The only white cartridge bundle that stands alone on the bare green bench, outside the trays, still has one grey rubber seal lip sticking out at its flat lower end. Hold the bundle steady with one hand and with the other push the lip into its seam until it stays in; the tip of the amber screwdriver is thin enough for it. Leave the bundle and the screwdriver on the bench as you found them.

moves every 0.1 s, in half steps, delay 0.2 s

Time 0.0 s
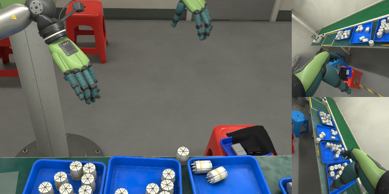C540 R460645429500600500574500433096t515488623i521606624m504606625r487607622l472604602e361624433 L539640502500600500425501566096t515512623i521394624m504394625r487393622l472396602e520618600

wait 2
Ri501500500r500489501l500498501
Ri502500500m501500500r500458494l502476507
Rm502500500r502437467l506446496
Rm502500500r503451448l507440468
Ri501500500l505464455
Rl501491466
Rl500501485
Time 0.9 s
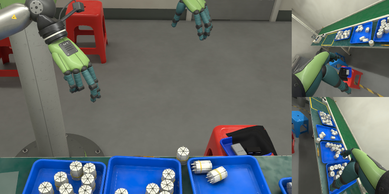C540 R460645429500600500574500433096t515488623i523606624m506606625r490540579l478540585e361624433 L539639502500600500425501566096t515512623i521394624m504394625r487393622l472396602e520618600

Rr500501495
Rl500500497
Li501500500r500511501l500502501
Li502500500m501500500r500542494l502524507
Lm502500500r502563467l506554496
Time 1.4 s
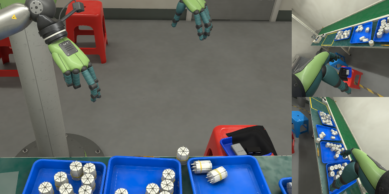C540 R460645429500600500574500433096t515488623i524605624m506606625r490540567l479539560e361624433 L539639502500600500425501566096t515512623i521394624m504394625r487393622l472396602e520618600

Lr503549448l507560468
Li501500500l505536455
Ll501509466
Ll500499485
Ri500498501 Li500502501r500499495l500499494
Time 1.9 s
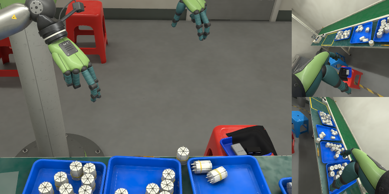C540 R460645429500600500574500433096t515488623i524605624m506606625r490540566l478539559e361624433 L539639502500600500425501566096t515512623i523395624m506394625r490461572l479463569e520618600

R510506501498496501500t500505501i500492501m500495500 L500504486500504500500t500494501i500509501m500506500
R523516502496490500500i500493501 L497512462500510500500t500489501i500514501m500512500
R540528503491486501500t500504501i500495500m500495500 L495522437500516500500t500488501i500512500m500512500
R553538504489484502500t500505501i500498500m500495500 L494528416500520500500t500488500i500510500m500512500
R560544504488482500500t500503501i500501500m501500500 L493534404500522500500t500488500i500510500m500512500
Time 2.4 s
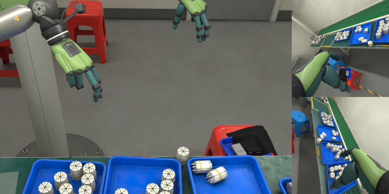C540 R462646429499600498577500436093t515492624i524598626m506602625r490540566l478539559e363624433 L539641498500600499427500568089t515506624i524405626m506400625r490460566l479461560e521621596

R558546505488480500500t500509501i500497500m500497500r500500499 L494536402499522498500t500494500i500504500m500511500
R557548504488480500500t500501500i500499500r500501500 L492536403499520498500t500495500i500504500m500505500
R557550504488480500500t500506501i500497501m500495500r500500499 L493540404499520498500t500499500i500501500m501500500
R552554503488480500500t500516501i500491501m500490500r500500497l501501498 L493544404499522498500t500491500i500505500m500503500r500500499l500500499
R549556502490480499500t500501500i500499500m500498500r499500500l501500500 L495544408499522498500t500498500i500501500m500501500r499500500l501500500
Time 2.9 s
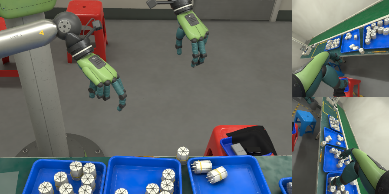C540 R479660430499599487588495452082t515499625i524595626m506597625r490540566l478539559e376628439 L537651471500600500443500582059t515491624i524417626m506418625r490460566l479461559e519635568

R548560500490480499500t500505500i500497500m500497500r500500499l500501499 L494548409500520500500t500493500i500503500m500504500r500500499
R546562501488480500500t500489498i500506499m500505500r500500502l500500501e530510521 L495552411500520500500t500501500i500499500m500499500r500500501l500500501
R540564500488482500500i500505499l500500501e527510520 L494558413497522499500m500499500
R535564499488482500500m500504500e524514523 L496562419497522499500
R529568498488480500500e521516522 L496568424499520498500
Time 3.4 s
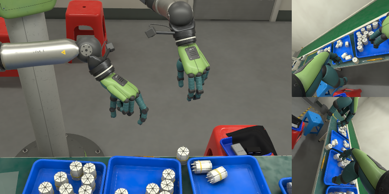C540 R492676430501597477595492471076t515502625i524593626m506594625r490540565l479539559e385631445 L536664445500600501462499592051t515486624i524420626m506419625r490460566l479461560e513638546

R524572497488480500500 L498576430499520498500t500501500
R518570495490480499500 L498578444497520499500
R511564495488480500500 L499578458497520499500
R505552497490482499500 L501570476500518500500
R502540496490486499500 L502556489500516500500
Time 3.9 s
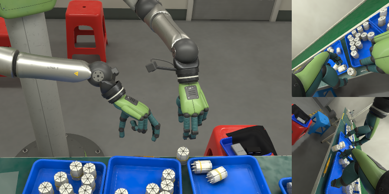C540 R500695428505594467599492490084t515497624i524596625m506596625r490540566l479539559e390635451 L534684426500600500481500598054t515487624i524419626m506418625r490460567l478461560e504638528

R502524499493490500500 L501538497497510499500
R500512500 L500516500497504499500
hold
L500500500500500500500
hold
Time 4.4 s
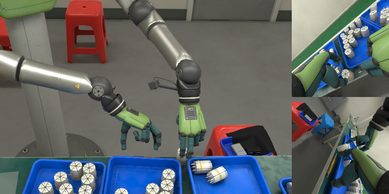C540 R500702428508592462600492500084t515497624i524596625m506596625r490540566l479539559e391637453 L534694424500600500491500600054t515488624i524419626m506418625r490460567l478461560e501638525

hold
R501510497502500499500 L502506506
R501526494501500497500 L503516515500496500500
R501534494 L503526515
R501534494499500498500 L503530508
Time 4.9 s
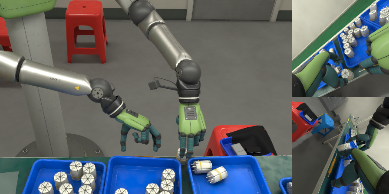C540 R500705427509592463600491500084t515497624i524596625m506596625r490540566l479539559e392638454 L534696425500600500490500600054t515488624i524419626m506418625r490460567l478461560e501640526

R501528494 L501526502
R501522497 L500518500
R499514498 L500512500
R499510498 L498510501
R498510497 L500506500
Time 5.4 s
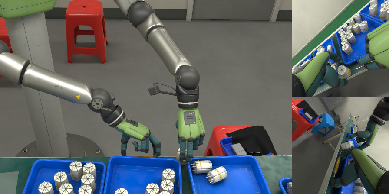C540 R500711426509592462599490500084t515497624i524596625m506596625r490540566l479539559e394640457 L535702426500600500490500599054t515488624i524419626m506418625r490460567l478461560e500641526

R498510497
hold
hold
R498502497t503502501 Lt500497500i500503500m500503500
R501498497 L501500497t500491500i500509500m500509500
R506498498500498500500t503502501 L501500497500498500500t500488500i500512500m500512500
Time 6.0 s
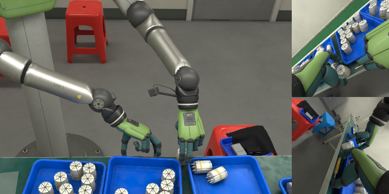C540 R501712426508592462600491500085t513496624i524596625m506596625r490540566l479539559e395640458 L535703426500600500490500599054t515487624i524419626m506419625r490460567l478461560e499641526

R510500501500498504500 Lt500489500i500513500m500512500
R510502501500500507500 Lt500491500i500506500m500505500
R507504500500500507500t500501500i500498500m500498500 Lt500497499i500503499m500502499r500500499
R504504500500500507500t499502500 Lt501486496i499507498m500507497r500500497l501500498
R503502501500500507500t500513501i500492501m500493500r500500498l500500498 Lt502476492i498512496m500513495l501500497
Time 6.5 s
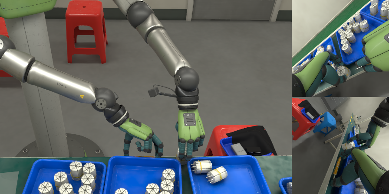C540 R502712426505593462600495500083t516498625i524596625m506596625r490540566l479539559e400637461 L535703426500600500489500599032t515477625i524432626m506429626r490460567l478461560e499641525

R502500499t500525500i499487501m500488499r500500497l501500497 L500502500t502473491i498513496m500514495r500500497
Rt501523499i499487501m500488499r500500497 L500502500t502472491i498515496m499516494r500500497l501500497
Rt499489498i501505499m500506500r500500502l500500502 L500502500t502473491r500500497
Rt499480499i501510499r500500502l500500502 Lr500500497l500500498
Ri501512498r500500502 Lr500500497l500500498
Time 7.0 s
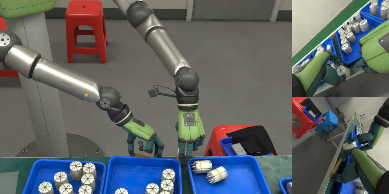C540 R503712426502593463600498501048t516521625i523585626m506583625r490540563l479539557e402636462 L535703426500600500489500599029t515475624i524433625m506430625r490460562l479461556e499641525

Ri501507499r500500501l500500501
Rt500497500m500502500 Lr500499497l500499498
R498500501t500495500i500502501m500504500
R496500500i500500501m500504500
R496500500500504500500 Lr500499499l500499499
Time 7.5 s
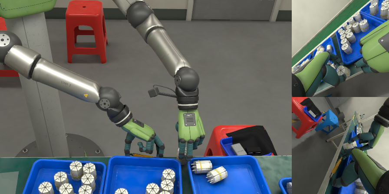C540 R503712426502593463600498501083t515499624i524599625m506595625r490540566l478539560e401637462 L535703426500600500489500599029t515475624i524433626m505430625r490460558l479460553e499641525

R497500502501508497500
R498500508501516497500
R500502512500524500500e507500507 Lr499499499l500499499
R504502514500530500500
R506500513499532498500t500503500i500498500m500497500
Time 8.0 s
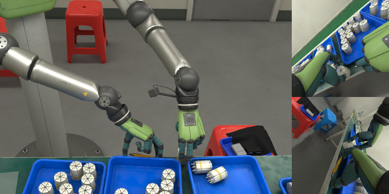C540 R501712427499593463600497491088t515495624i524599626m506598625r490540566l478539560e401637462 L535703426500600500489500599029t515475624i524433626m505430625r490459557l478459552e499641525

R508500512499526498500t500505500i500495500m500495500
R510500508499518498500t500505500m500495500
R509500503499510498500t500501500i500501500m500499500
R510500501500504500500t500506500i500498500m500497500r500500499l501500499
R509500499t500506500m500497500r500500497l501500497
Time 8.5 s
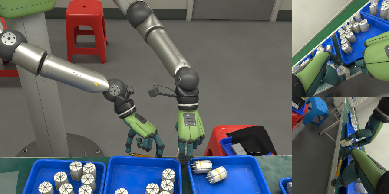C540 R503712430492593463595496469078t515500624i524594626m506593625r490540566l478539560e406637468 L535703426500600500489500599029t515475624i524433626m505430625r490458556l478458551e499641525

R506500498m500497500
Rt500497500m500501500r500500501l500500501
Lt501473491r500499500
hold
hold
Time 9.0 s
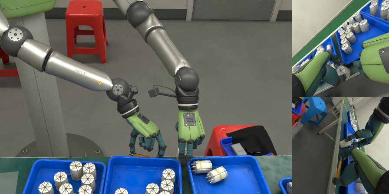C540 R505712430492593463595496468072t515505624i524592626m506591625r490540564l479539558e408636470 L535703426500600500489500599029t515475624i524433626m505430625r490458556l478458551e499641525

R501500497500492500500
R500500496501484502500i499500500
R498500494499482503500
R498500494499482503500
R498500494501484502500
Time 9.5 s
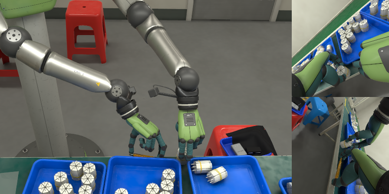C540 R505712429494593463597497475076t515502624i523592626m506592625r490540566l479539559e407636468 L535703426500600500489500599029t515475624i524433626m505430625r490457556l478458551e499641525

R498500494500486500500i501500500
R498500494500486500500
R497500495500488500500t500497500i501503500m500503500
Rt500496500i500504500m500504500
R496502500m500503500
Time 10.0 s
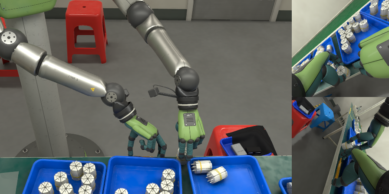C540 R504712428498593462599497488076t515501624i524593626m506592625r490540566l479539559e405637466 L535703426500600500489500599029t515475624i524433626m505430625r490457556l478458551e499641525

R494500502i500501500
R489500502501502502500
R491500501
R493500500500498500500
R495502496500492500500
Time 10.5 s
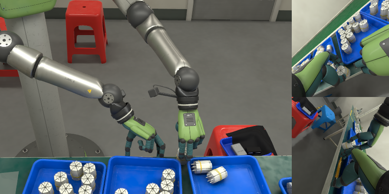C540 R502712428498593462599498490083t515497624i524596626m506596625r490540566l479539559e402638463 L535703426500600500489500599029t515475624i524433626m505430625r490457556l478458551e499641525

R497502492501486502500
R500500493501486502500i500499500
R500500496500490500500
hold
R500502500500498500500
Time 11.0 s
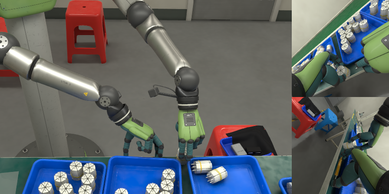C540 R502712427501593463600498499084t515497624i524596625m506596625r490540566l479539559e400637461 L535703426500600500489500599029t515475624i524433626m505430625r490457556l478458551e499641525

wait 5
R500502500
hold
hold
R497502499500498500500i501500500
R496502498
R497502495501496502500i501500500
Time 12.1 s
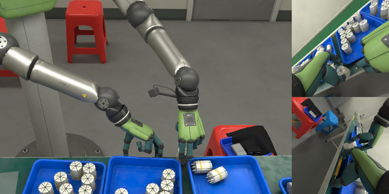C540 R502712427502593463600498501083t515497624i523596625m506596625r490540566l479539559e400638461 L535703426500600500489500599029t515475624i524433626m505430625r490457556l478458551e499641525

R500500496501494502500
R502502496
R505502497498498501500i500498500
hold
hold
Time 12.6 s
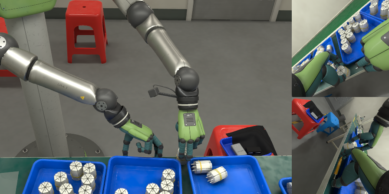C540 R502712426504593463600498505084t515497624i524596625m506596625r490540566l479539559e400637461 L535703426500600500489500599029t515475624i524433626m505430625r490457556l478458551e499641525

hold
L498500501
L497498502
L492498503
L488498503
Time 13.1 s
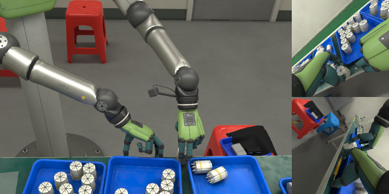C540 R502712426504593463600498505083t515497624i524595625m506596625r490540566l479539559e400637461 L535703426500600500489500599029t515475624i524433626m505430625r490457556l478458551e499641526

Ri500500501 L483498504
L482500502
L484502501
L491502501
L496504500
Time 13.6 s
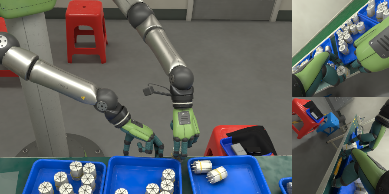C540 R502712426504593463600498505083t515497624i524595626m506596625r490540566l479539559e400637461 L530703427500600500489500599029t515475624i524433626m505430625r490457556l478458551e500644529

hold
Ri500501499
L500504500
hold
hold
R503502501
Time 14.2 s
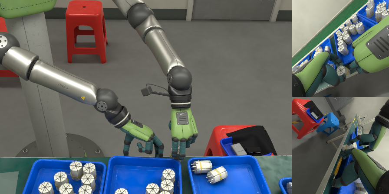C540 R502712426504593463600498505084t515497624i524596625m506596625r490540566l479539559e400637461 L530703427500600500489500599029t514475624i524433626m505430625r490457556l478458551e499645529

hold
R503502501
Lt501473491i498515495m501516494
hold
hold
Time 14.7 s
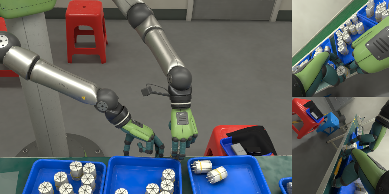C540 R502712426504593463600498505083t515497624i523595625m506596625r490540566l479539559e401637462 L530703427500600500489500599029t514475624i524434626m505430625r490457556l478458551e499645529

R503502501
R504502500500498500500i501501501
R506502501 Lt504473492m499515495
R506502501
R506502501
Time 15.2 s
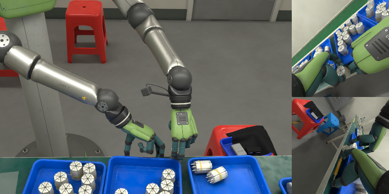C540 R503712426505593463600498506083t515497624i523595626m506596625r490540566l479539559e402637463 L530703427500600500489500599029t513476624i524434625m507430625r490457556l478458551e499645529

R506502501t500502500i501503499m500499500
R507502500t500507501i501501500m500497500r500500499
R508502502t501512501i500498500m500494500r500500497l500500498
R508502502t501513501l501500497
R508502502t500510501i501499500m500498500r500500497 Lt504472491
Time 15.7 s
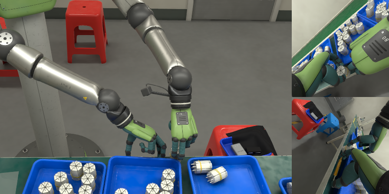C540 R504712426504593463600498506083t515496624i523595626m506594625r490540565l479539559e404636464 L530703427500600500489500599029t514476624i524434625m507430625r490457556l478458551e499645529

R510502501t500506501i501501500m500502500r500500497l501501497
R510502501t500504501i501503500r500500497
Rt500504501m500503500r500501498l500501498
R505504504t500505501i501504499r500501500l500501500
Rt501505501i501504499r500501501l500500501
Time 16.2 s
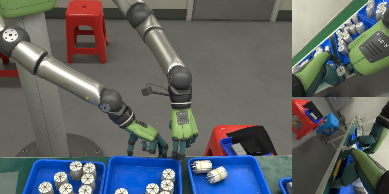C540 R506712426505593463600498506083t515495624i523594626m506593625r490540560l479540554e407635467 L530703427501600500489501599029t514476624i524434625m507430625r490457556l478458551e499644529

Rt501508501i501503499m500499500 Lt505472491
R501502502t501509501i501502500
R497502502r499500499l500500499
R491502501
R487502501t500508501r500501498
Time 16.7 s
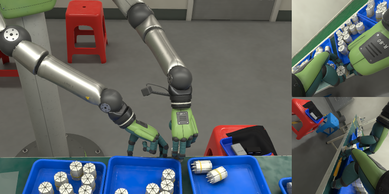C540 R505712426504593463600498506084t515496624i523596626m506593625r490541561l479540555e406635467 L530703427501600500489501599029t514476624i524434625m507431625r490457556l478458551e499644529

R484502501t500508501i500496500m500498500r500501499l500500499
R484502501
R487502499t501505500i500496500m500497500e484498482 Lt506472491
R492502498m500496500
R494502499i501497500m500495500
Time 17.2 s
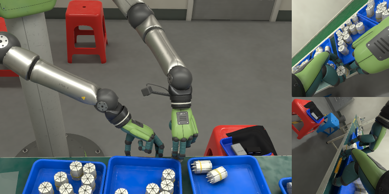C540 R502712426504593463600498506075t514504625i523595625m506592625r490542559l478540554e400637461 L530703427501600500489500599029t514476624i524434625m507431625r490457556l478458551e499644529

Rt500503500m500496500
Rt500502500m500497500r500500501l501500501
Rt500501500m500498500
Ri500498500m501499500r500499502l501500502
Rt500501500i500499500l500500501
Rm500499500r500500499
R503502501t500499500i500501500m500501500l500500499
Ri500502500
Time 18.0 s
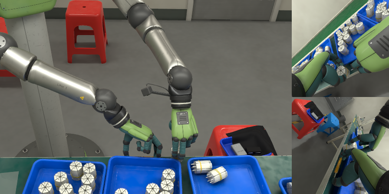C540 R501712426504593463600498506074t515503624i524594625m506591625r490541561l479540555e399637460 L530703427501600500489500599029t515476624i524434625m507431625r490457556l478458551e499644529

R506502501t500498500i500503500m500503500
R506502501501498502500t500498500i500503500
R504502500
Ri501502500
Ri501502500
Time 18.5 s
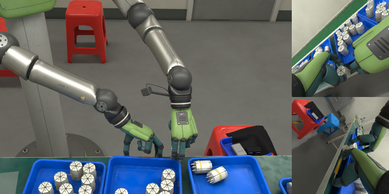C540 R502712426504593463600498507079t515501624i523596625m506593625r490541560l478540554e401636461 L530703427500600500489500599029t517476624i524434625m507431625r490457556l478458551e499644529

Ri501502500
hold
Ri501502500
hold
R503502501498502501500
hold
R504502502 Lt502471491
R506502501i501500499
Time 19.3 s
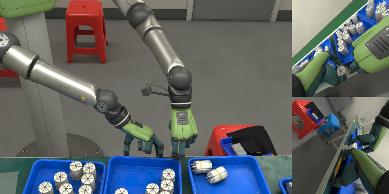C540 R502712426504593463600498506081t515500624i524598625m506594625r490541560l478540554e401636462 L530703427500600500489500599029t517476624i524434625m507431625r490457556l478458551e499644529

R507502500
R507502500
R507502500t501503501
R508502502
R508502502t501505501
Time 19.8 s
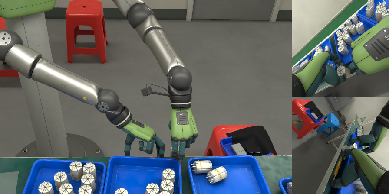C540 R503712426504593463600498506082t515498624i524597625m506594625r490541560l478540554e403636463 L530703427500600500489500599029t516476624i524434625m507431625r490457556l478458551e499644529

R508502502i500502500
R508500502t500507501
Rt500508501i500503500
R505500504t500509501
Rt501510501
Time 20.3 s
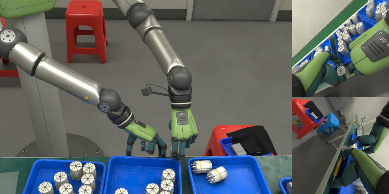C540 R505712426504593463600498506084t515496624i524598625m506594625r490541560l478540554e405635465 L530703427500600500489500599029t516476624i524434625m507431625r490457556l478458551e499644529

Rt500506501i500496501m500499500r500499506l500499505
R504500502t500510501i500493501m500496500r500499505l501499504 Lt502475492i498512496m500512495
R498500501t501513501i500492501m500495500r500501500l501500500 Lt502480495i498510497m500510497
R491502501t501512501r500500497 Lt501484496i498508498m500508498
R487502501t500509501i500496501m500499500r500500497 L500502500t501487497i498506498m500507498
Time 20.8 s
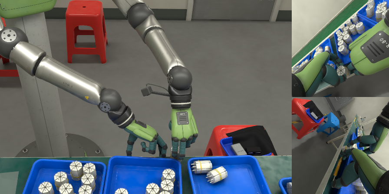C540 R505712426504593463600498506082t515497624i523597625m506591625r490540564l479539558e405635465 L530703427500600500489500599029t516476624i524434625m507431625r490457556l478458551e499644529

R487502501t500508501i500494501m500498500r500500497l500500498 L500500500t501489498i499505499m500506499
R488502500t500505500l500500498 L504498500t501490498i499504499m500505498
R490502499t500502500i500496500m501498500l500501498 L509498499t501493499i500503500m500504499
R493502500r500501499 L515496497500504500500t501494499i500502500r500500501l501501501
Rt500501500r500501501l500500501 L517496496500506500500t500495499m500503499r500501502l501501502
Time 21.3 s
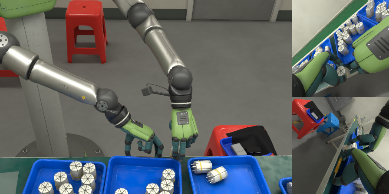C540 R502712426504593463600498506072t515504625i523594626m506589625r490541560l479540554e400636461 L530703427500600500489500599030t516477624i523433625m507431626r490457556l478458551e500644529

R497502499r500500502 L517498494500508500500r500501502l501501502
Rt500500499m500501500r500499503l500499502 L515502493500510500500r500501502l500501502
Rl501500502 L508502495r500500502
Ri500497500r500500502 L503504498500502500500l500500501
Rl500500502 Ll501500501
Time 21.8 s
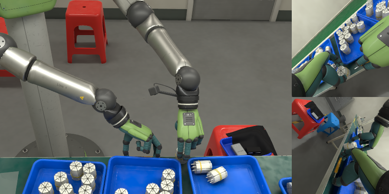C540 R501712426504593463600498506073t515503624i524594625m506589625r490541561l478540555e399637460 L534702426500600500496500600031t516478624i523433626m507430625r490459559l478460553e499640524

Rt500500501r500500502
L500502500
hold
R500502500500500500500t500499500 Lt500496499i500501499m500502499
R497498499500500493500t500498500i500499501m501502500r500500501l501500501 Lt500499500i500501500m500501500
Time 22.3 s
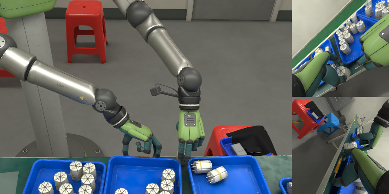C540 R501712426504593463600498506074t515503625i524594625m506589625r491541564l478540558e399637460 L535703426500600500496500600031t516478624i523433626m507430625r490458560l479460554e499640524

R496494500501500487500t500495500i500502501m501506500 L500500500t500501500i500499500m500499500
R496490500501500490500t500494500i500504500m500508500r500500502l500500501 Lt500501500i500499500m500499500
R498484501t500495500 L500498500t500502500i500498500m500498500
R498478504i500502500 Lt500502500i500497500m500497500
R499472506 L500498500t500505500i500493500m500495500r500500501l500500501
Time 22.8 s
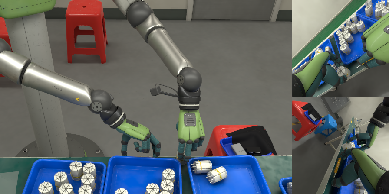C540 R500711426510592463599492506084t515497625i524597625m506596625r491541566l479540559e394638456 L535703426500600500496500600034t515479624i524432626m507429626r490458560l479460554e499640524

R497462507 L500494500t500509500i500488500m500491500r500500502l500500502
R498450508 L500486500t500506500
R495442510e481476470 L501476502m499496500r500500502l500500502
R494438513 L502466503r500500502
R494436513 L500454504r500500502l500500502
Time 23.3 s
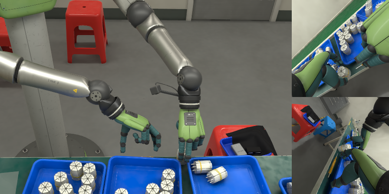C540 R500700428510592463599491506087t515495625i524598626m506597625r491541566l479540559e389635450 L535700426500600500496500600053t515487624i524419626m507419626r490458562l478460556e500640525

R495438515 L498442508r500500502
R496446512 L500436512e528486525
R496458512 L500436512r500501501
R498472508 L499450510r500501501l501501501
R499482506 L500466507
